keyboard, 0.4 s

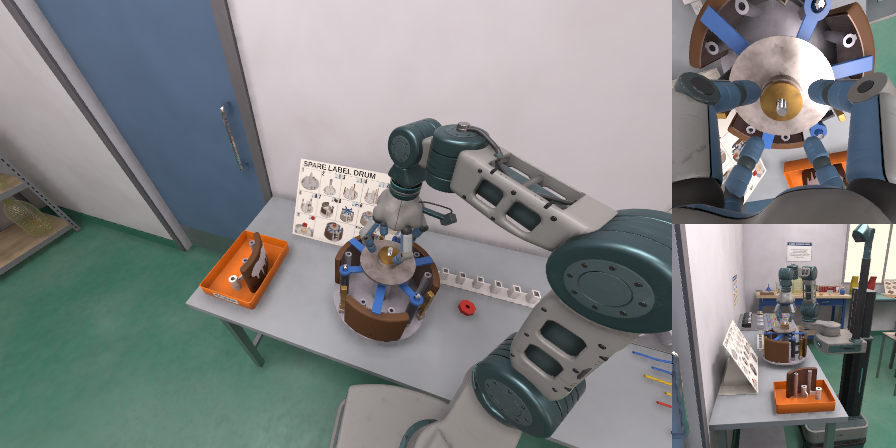R 134 457 386, 0 100 0, -98 0 -20, 70, tips 0 -44 157, 45 0 158, 0 45 158, -45 0 157. Base. Camera 739, 0 71 70, 100 0 0

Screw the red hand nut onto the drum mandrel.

> f8
